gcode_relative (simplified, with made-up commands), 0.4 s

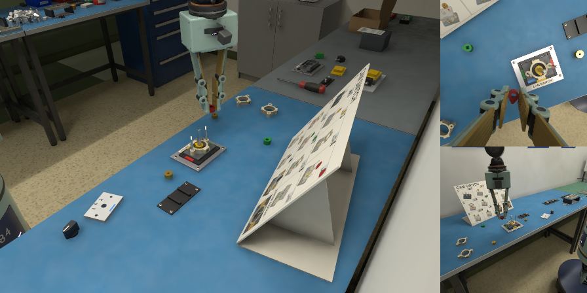R 635 325 125, 0 1 -100, -85 -52 -1, 20. Base. Camera 764 -453 553, -11 80 -59, 99 13 -1

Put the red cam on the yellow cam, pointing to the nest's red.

G91 G1 X-6.5 Y-22.0 Z-0.9 A0.1 B0.2 C34.3 S17.2
